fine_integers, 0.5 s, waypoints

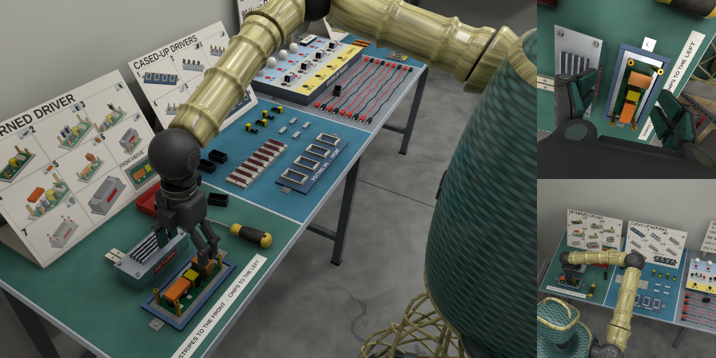R 607 218 84, 0 1 -100, -100 3 0, 92. Base. Camera 197 647 726, 37 -69 -62, -87 -49 3
60740,21814,8426,-21870,22535,111,9178,0,0,0

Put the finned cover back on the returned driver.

69477,23074,8232,-21877,22542,115,9198,-5,0,1
